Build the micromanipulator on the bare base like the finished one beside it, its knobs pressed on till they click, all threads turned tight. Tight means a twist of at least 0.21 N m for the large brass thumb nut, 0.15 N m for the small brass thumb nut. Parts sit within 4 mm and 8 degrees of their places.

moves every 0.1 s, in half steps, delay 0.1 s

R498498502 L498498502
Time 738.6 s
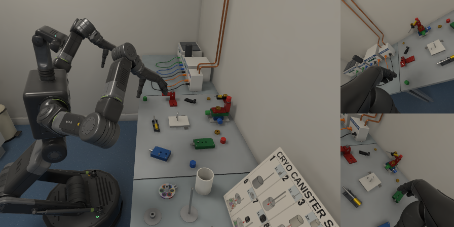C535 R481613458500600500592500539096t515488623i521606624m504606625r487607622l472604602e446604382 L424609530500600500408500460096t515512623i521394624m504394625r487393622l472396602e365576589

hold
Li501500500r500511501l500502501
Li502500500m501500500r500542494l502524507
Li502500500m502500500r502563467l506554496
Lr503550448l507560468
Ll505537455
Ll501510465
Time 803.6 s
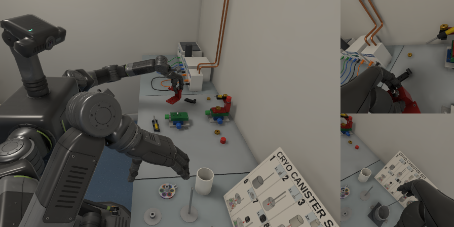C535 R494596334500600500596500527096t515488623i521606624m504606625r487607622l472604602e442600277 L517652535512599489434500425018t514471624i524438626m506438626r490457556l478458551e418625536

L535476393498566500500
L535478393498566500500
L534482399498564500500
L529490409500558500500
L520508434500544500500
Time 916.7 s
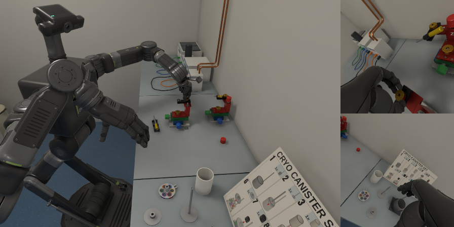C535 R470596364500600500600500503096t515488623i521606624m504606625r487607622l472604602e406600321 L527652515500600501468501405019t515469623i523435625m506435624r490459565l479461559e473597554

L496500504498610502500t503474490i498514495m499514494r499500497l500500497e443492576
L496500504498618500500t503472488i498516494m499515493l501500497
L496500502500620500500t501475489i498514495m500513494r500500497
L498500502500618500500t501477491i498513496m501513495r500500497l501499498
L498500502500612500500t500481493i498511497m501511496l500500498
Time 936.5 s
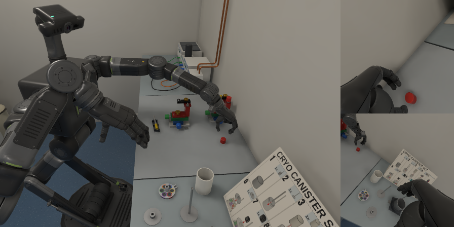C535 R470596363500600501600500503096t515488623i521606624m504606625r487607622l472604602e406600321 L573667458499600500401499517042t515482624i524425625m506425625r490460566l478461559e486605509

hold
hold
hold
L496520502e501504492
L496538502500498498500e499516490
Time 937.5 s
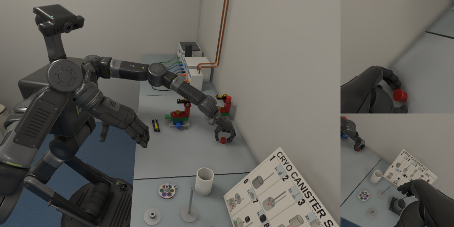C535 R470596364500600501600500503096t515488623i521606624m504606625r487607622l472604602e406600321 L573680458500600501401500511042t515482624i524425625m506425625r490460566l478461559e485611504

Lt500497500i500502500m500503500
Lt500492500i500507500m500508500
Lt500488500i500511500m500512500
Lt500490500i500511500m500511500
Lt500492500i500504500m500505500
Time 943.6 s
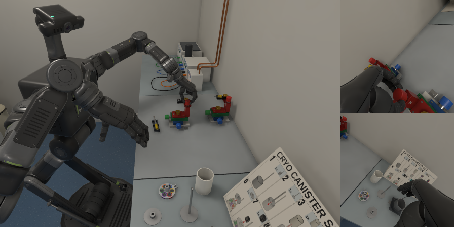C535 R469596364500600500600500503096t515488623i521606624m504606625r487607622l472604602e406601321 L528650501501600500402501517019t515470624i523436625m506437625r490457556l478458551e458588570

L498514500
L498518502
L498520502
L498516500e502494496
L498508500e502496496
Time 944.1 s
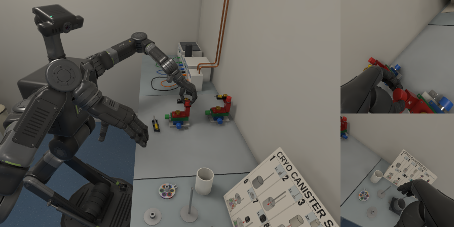C535 R469596364500600500600500503096t515488623i521606624m504606625r487607622l472604602e406601321 L528650501503600499402503517019t514470624i523436625m507437625r490457556l478458551e458589570

L500500500e500492498
L498496500e500496498
L498494500e500496498
L498494500
hold
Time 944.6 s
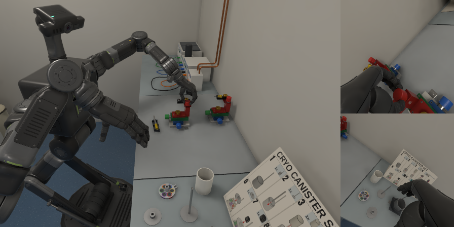C535 R470596364500600500600500503096t515488623i521606624m504606625r487607622l472604602e406601321 L528650501501600500401501517019t514470624i524436625m507436625r490457556l478458551e458588570

hold
Lt503480494i499511497m499510496
Lt500500499i500501500m500501500
Lt500501500i500499500m500499500
Lt500501500i499498500m500499500
Lt500501500i499498500m500498500
Lt500502500i499498500m500498500
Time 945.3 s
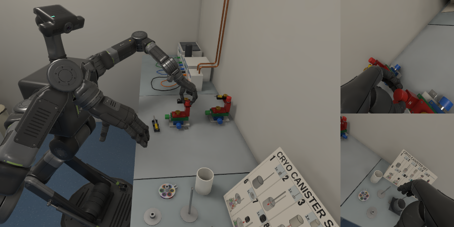C535 R470596364500600500600500503096t515488623i521606624m504606625r487607622l472604602e406601321 L528650501502600499401502517025t514473624i524434626m507434626r490457556l478458551e458588570

Lt500507500i500493500m500492499r500502503l501502502
Lr500501503l500501503
Lt501504500i500496499m499496499r500502506l500502506
Lr500500504
Lr500500502l500500503
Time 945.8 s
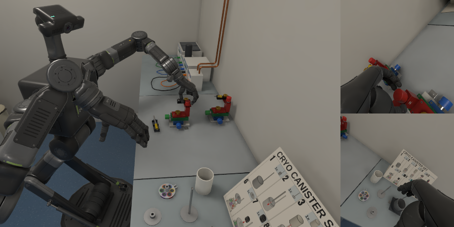C535 R469596364500600500600500503096t515488623i521606624m504606625r487607622l472604602e406601321 L528649501502600499402502517038t515480624i523427625m507427625r490459561l478460556e458588570

Lr500500502l501500502
Lr500500502
hold
Lr500500502l500500501
L500492500t500498500i500501500m500502500r500501502
L498466500502496502500t500496500i500503500m500504500r500501502
L490440497501494506500m500504500
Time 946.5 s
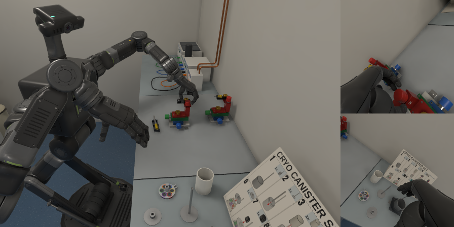C535 R469596364500600500600500503096t515488623i521606624m504606625r487607622l472604602e406601321 L528649501501600500401501517036t515479624i523428625m506428625r490459565l478461559e458588570

L454448481501488512500t500497500i500503500
L411478465502482518500t500498500i500500501
L387514455503478523500t501485497i500506499m500507498r500500498l501500498e512480481
L385536454501476522500t500501500i500499500m500500501r500501500l501500500e519482474
L387556455499476524500t501490498i500506499m500505499r500500499l500500499e526492471
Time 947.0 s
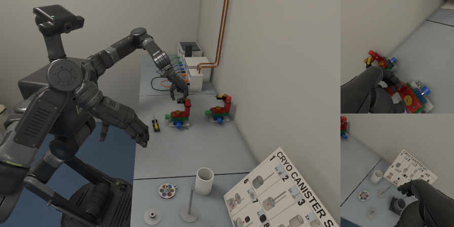C535 R469596364500600500600500503096t515488623i521606624m504606625r487607622l472604602e406601321 L510643494488599500401488503020t516468623i523433625m506435624r490460565l479461558e458583567

L392566457499478524500t499507502i500499501m500497501r500500501l500500501e532502467
L407582465499478524500e538516464
L425594471497478522500e541528462
L453594484498482518500
L481580494497488512500
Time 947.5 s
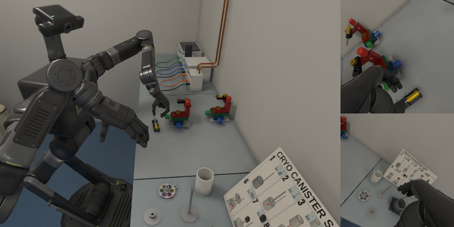C535 R469596364500600500600500503096t515488623i521606624m504606625r487607622l472604602e406601321 L486663484470595495406470484028t515474625i523432626m506432625r490460566l479461559e466584559

L498544500497494506500
L500518502
hold
L498498502
hold
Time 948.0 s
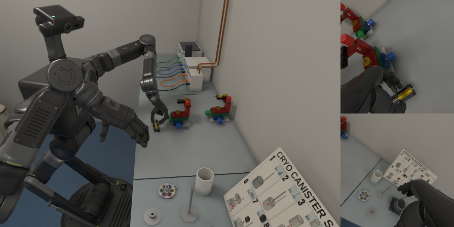C535 R469596364500600500600500503096t515488623i521606624m504606625r487607622l472604602e406601321 L485671484467594493408466481028t515475625i523432626m506432625r490460566l479461559e470590557

L500508502
L500524504502500500500
L500534504
L500532502
L500522502
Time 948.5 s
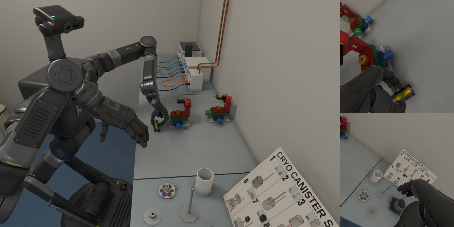C535 R469596364500600500600500503096t515488623i521606624m504606625r487607622l472604602e406601321 L485676484466594494408466481028t515475625i523432626m506432625r490460566l479461559e471592556

L498510502
hold
hold
Lt500493500i500505500m500505500
hold
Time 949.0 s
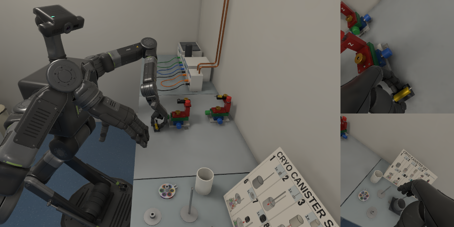C535 R469596364500600500600500503096t515488623i521606624m504606625r487607622l472604602e406601321 L485678484466594494408466481028t515475625i523432626m506432625r490460566l479461559e471594556

Lt500493500i500506500m500505500
Lt500494500i500506500m500505500
Lt500495500i500506500m500505500
Li500502500m500505500
Lt501494498i500503499m500501499
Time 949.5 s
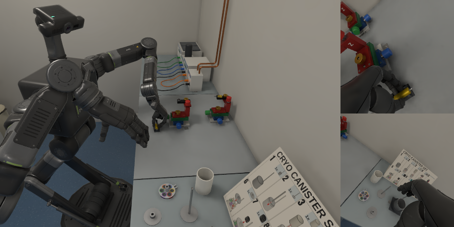C535 R469596364500600500600500503096t515488623i521606624m504606625r487607622l472604602e406601321 L485678484467594494408466481012t515467625i524440626m506439626r490460566l479461559e471594556

Lt501488496i499506498m500504498r500500498l500500498
Lt502482493i499509496m500507496r500500497
Lr500500497l501500497
Lt502482493i498510496m499509496r500500497
Lt502482494i498510497r500500497l501499498
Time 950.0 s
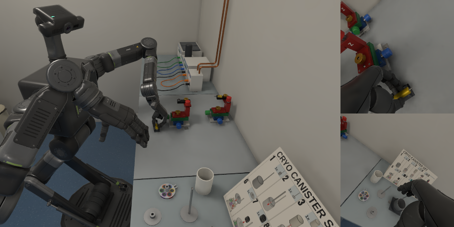C535 R469596364500600500600500503096t515488623i521606624m504606625r487607622l472604602e406601321 L485678484466594494408466481010t515465624i524440625m507440625r490460563l479461557e471594556

Lr500500497l500500498
Lr500500497l500500498
hold
L500494502r500499497l500499498
L500468502496500496500e489480511
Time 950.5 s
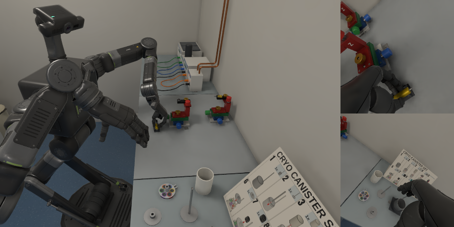C535 R469596364500600500600500503096t515488623i521606624m504606625r487607622l472604602e406601321 L485678484466594494408466481010t515465624i524441626m506440625r490460559l479460554e471594556

L502436502491500491500e475466527
L510404503482500484500r499499499l500499498
L521388507477502477500
L545386509471502472500
L567394510469502472500r500498499e439494557
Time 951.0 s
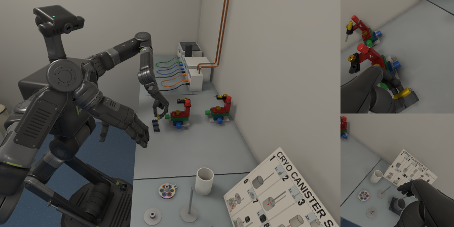C535 R469596364500600501600500503096t515488623i521606624m504606625r487607622l472604602e406601321 L489658484479596481404476485010t515465624i524441626m506440625r490459557l478459551e463588564

L587410510469502474500e450502545
L600424510471502474500e464508534
L593444511473502477500e475512521
L581458512476500479500e484512514
L556482517482500484500
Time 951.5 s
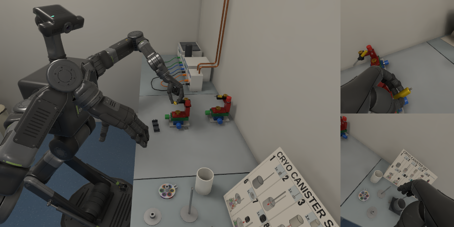C535 R469596364500600500600500503096t515488623i521606624m504606625r487607622l472604602e406601321 L511639486499591458401494491010t515465624i524441626m506440625r490457556l478458551e452588575

L534502522487500488500
L514508518
L505502509496500498500
hold
hold
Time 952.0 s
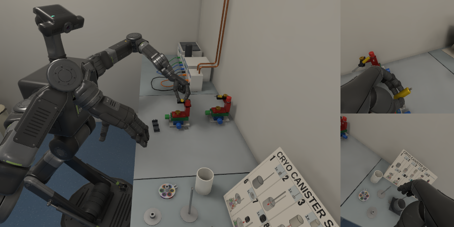C535 R469596364500600500600500503096t515488623i521606624m504606625r487607622l472604602e406601321 L518638489504587450400500491010t515465624i524441626m506440625r490457556l478458551e449592577

hold
hold
L496504504500498502500
L495506507500496502500
L497508510
L499504510
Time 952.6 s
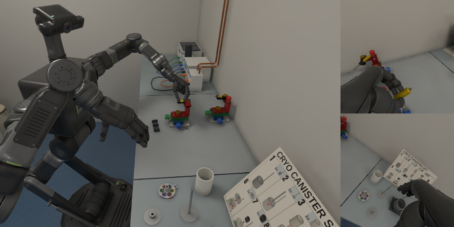C535 R469596364500600500600500503096t515488623i521606624m504606625r487607622l472604602e406601321 L518640490505587450401499490010t515465624i524441626m506440625r490457556l478458551e448592578

L498506514
L498506516
hold
hold
hold
